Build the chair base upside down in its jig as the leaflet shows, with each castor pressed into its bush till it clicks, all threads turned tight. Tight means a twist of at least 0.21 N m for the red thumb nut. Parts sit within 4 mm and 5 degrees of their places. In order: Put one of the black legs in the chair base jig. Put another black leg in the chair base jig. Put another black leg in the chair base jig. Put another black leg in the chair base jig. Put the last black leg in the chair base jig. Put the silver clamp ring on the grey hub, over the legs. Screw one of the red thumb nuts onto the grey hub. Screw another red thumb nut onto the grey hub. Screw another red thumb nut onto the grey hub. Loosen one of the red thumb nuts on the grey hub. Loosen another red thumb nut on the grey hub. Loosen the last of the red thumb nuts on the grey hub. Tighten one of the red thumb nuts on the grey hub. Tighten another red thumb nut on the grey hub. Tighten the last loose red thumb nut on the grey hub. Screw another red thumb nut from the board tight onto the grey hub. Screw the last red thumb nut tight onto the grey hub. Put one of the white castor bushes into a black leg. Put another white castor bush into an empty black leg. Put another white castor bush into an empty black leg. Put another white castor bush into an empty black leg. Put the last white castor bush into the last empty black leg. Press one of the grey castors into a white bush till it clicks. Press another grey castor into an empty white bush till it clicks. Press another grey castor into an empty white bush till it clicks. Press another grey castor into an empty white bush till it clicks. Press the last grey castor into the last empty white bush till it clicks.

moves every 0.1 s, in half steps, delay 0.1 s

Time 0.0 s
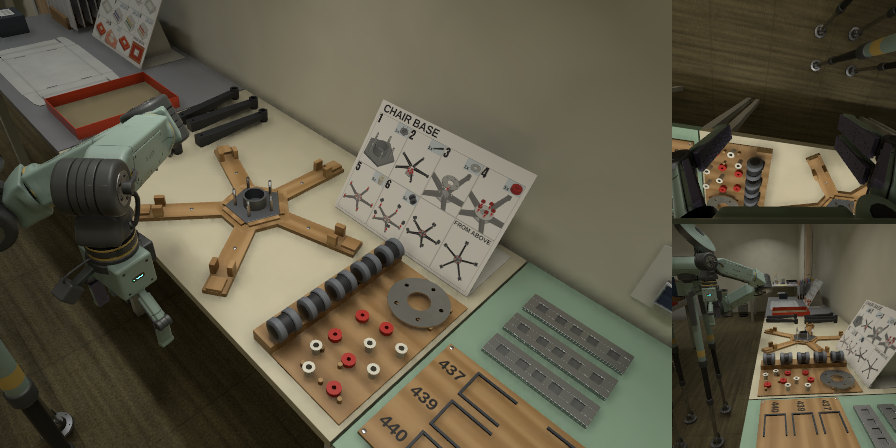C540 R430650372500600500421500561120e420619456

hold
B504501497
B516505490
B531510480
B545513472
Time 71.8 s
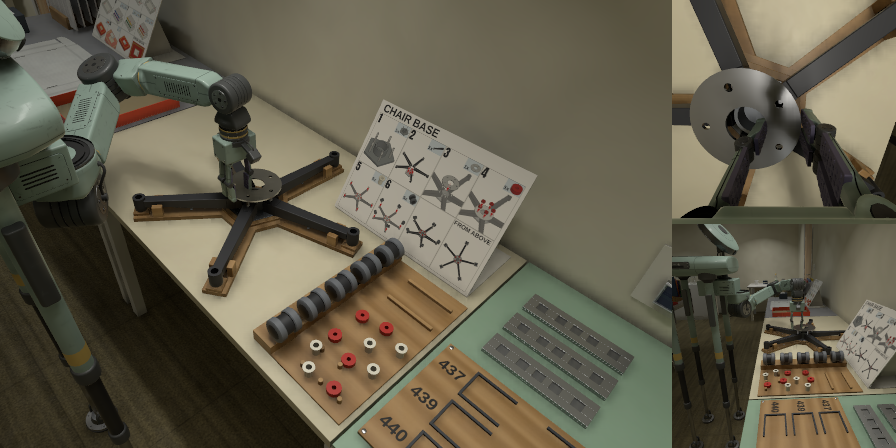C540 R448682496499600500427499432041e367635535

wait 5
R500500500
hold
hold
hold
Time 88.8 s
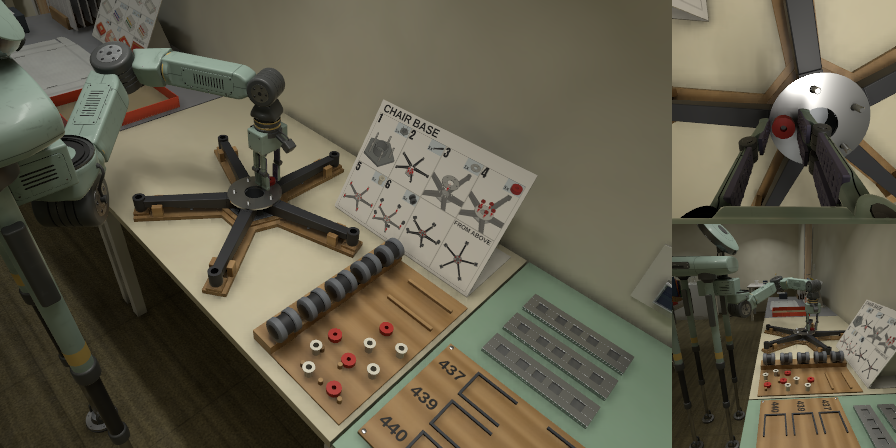C540 R465685512500600500440500420034e377626533

R500500500500382500500
R500500500500380500500e500506502
R500498500500380500500e500500500
R500502500500384500500e500510504
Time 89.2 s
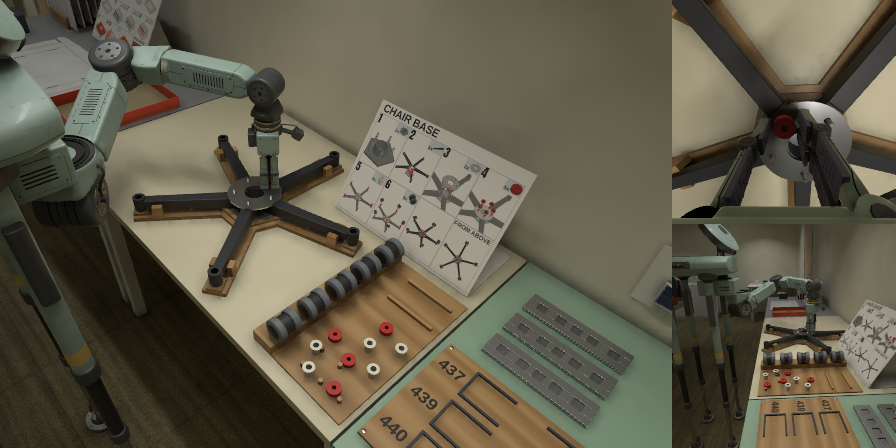C540 R465685513500600500509500400034e377625533

R500500500500384500500e500500500
R500500500500382500500e500500500
R500500500500382500500e500506502
R500500500500382500500
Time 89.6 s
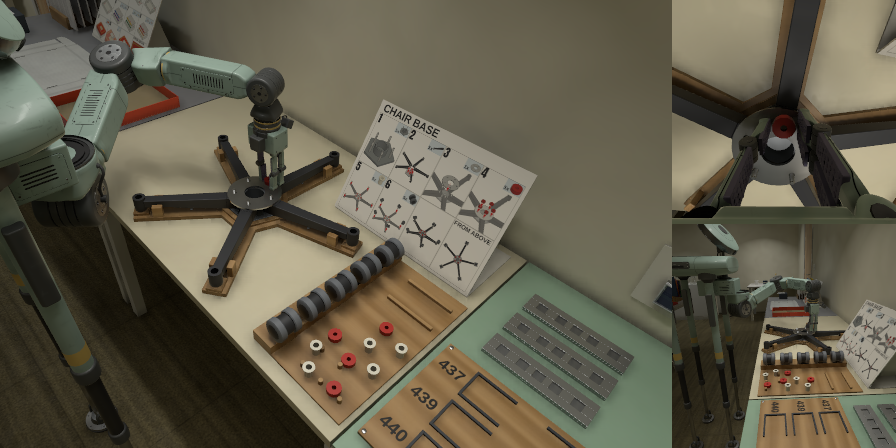C540 R465685512500600500580500440034e377626533

R500500500500382500500e502496498
R500498500500384500500e502500500
R500500500500392500485
R500500500500430500500
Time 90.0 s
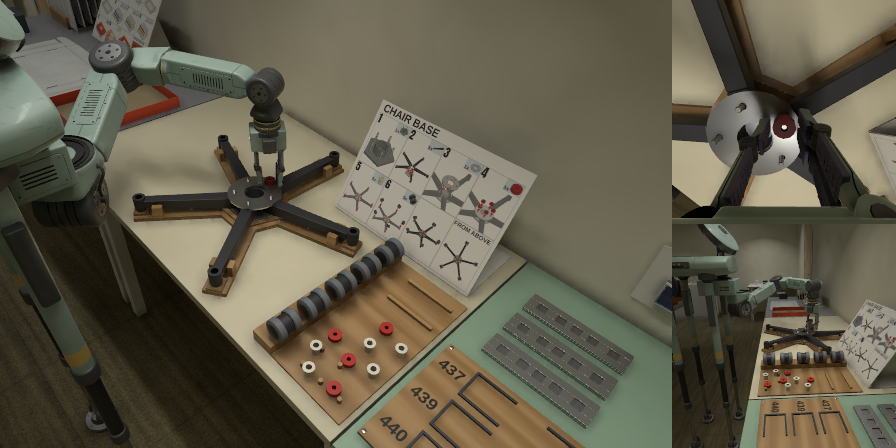C540 R465685512500600500596500529034e377626533

R500500500500482500500
R500502500498544500500
R500502500500592500500
R500500500500614500500
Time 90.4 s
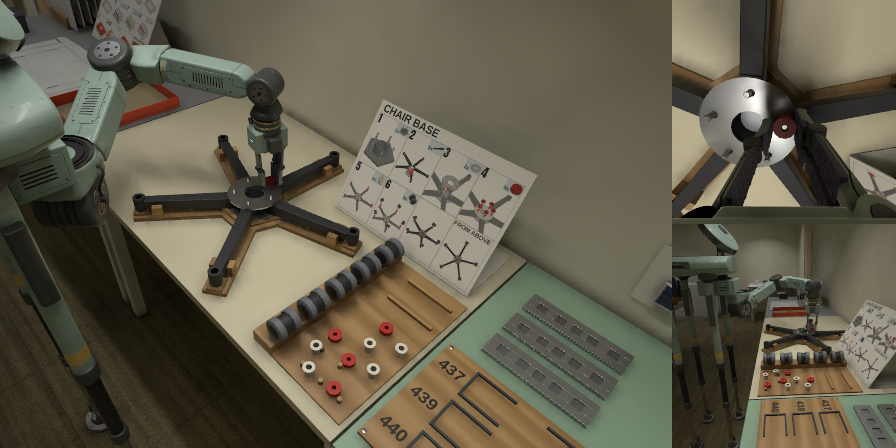C540 R465685512500600500589500546027e377625532

R502500500500618500500e508542513
R502500500500618500490
R502500500500620500500
R500500500500620500500
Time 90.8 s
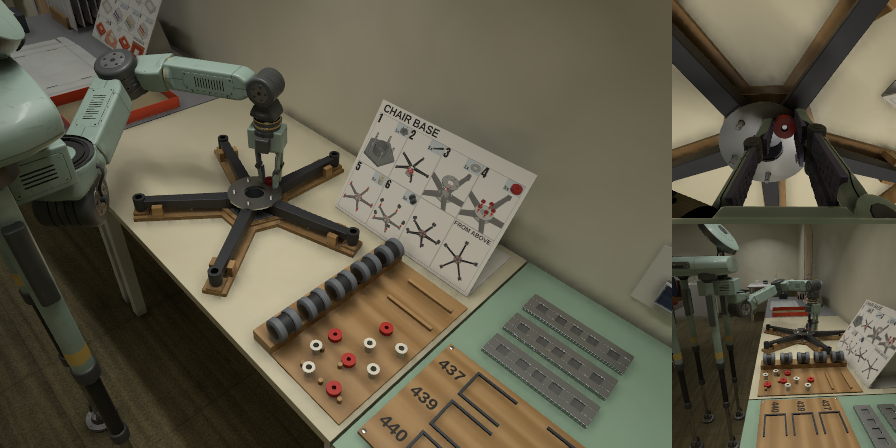C540 R465685513500600500595500468026e378632535

R500500500500620500500
R500500500500616500500
R500500498500618500500e500508502
R500500498500616500500e498500500
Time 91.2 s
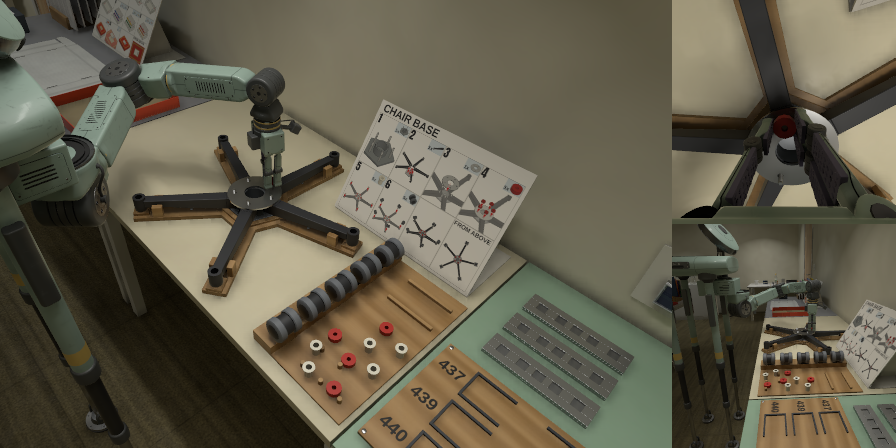C540 R465685513500600500538500408026e379638536

R500500498500616500500
R500500498500616500500e502502500
R500500498500618500500e498492498
R500500498500618500500
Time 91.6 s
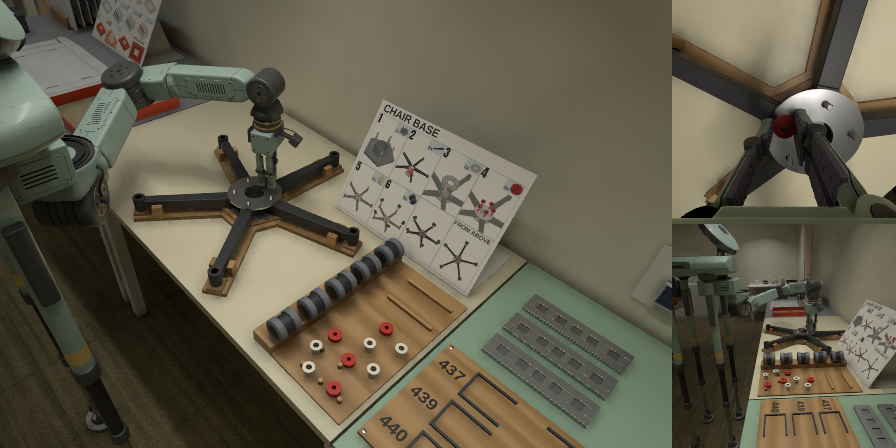C540 R465685513500600500458500409026e379639536

R498500498500620500500e502510502
R498500498500618500500e498492498
R498500498500618500500
R498500500500618500500e500502500
